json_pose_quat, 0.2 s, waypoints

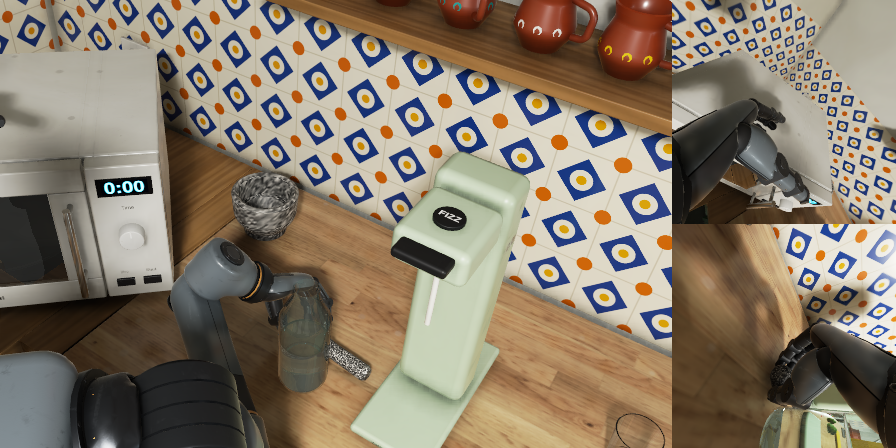R 494 -418 930, -34 -36 -87, 63 -78 8, 30, tips 17 15 124, 25 58 124, 6 64 124, -13 57 121. L 616 22 1305, 32 -86 -40, -86 -44 26, 96, tips 17 13 122, 29 -106 124, 6 -107 125, -18 -107 121. Camera -291 -247 1831, 74 -20 -64, -20 -98 6
{"right": {"position": [0.494, -0.418, 0.930], "rotation": [0.120, 0.914, 0.312, -0.228], "gripper": 0.030, "thumb": [0.017, 0.015, 0.124], "index": [0.025, 0.058, 0.124], "middle": [0.006, 0.064, 0.124], "ring": [-0.013, 0.057, 0.121]}, "left": {"position": [0.616, 0.022, 1.305], "rotation": [0.375, 0.749, -0.372, 0.401], "gripper": 0.096, "thumb": [0.017, 0.013, 0.122], "index": [0.029, -0.106, 0.124], "middle": [0.006, -0.107, 0.125], "ring": [-0.018, -0.107, 0.121]}}

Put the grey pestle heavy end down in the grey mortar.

{"right": {"position": [0.502, -0.419, 0.931], "rotation": [0.106, 0.925, 0.293, -0.216], "gripper": 0.015, "thumb": [0.018, 0.031, 0.122], "index": [0.024, 0.052, 0.122], "middle": [0.006, 0.060, 0.123], "ring": [-0.014, 0.054, 0.120]}, "left": {"position": [0.615, 0.022, 1.305]}}
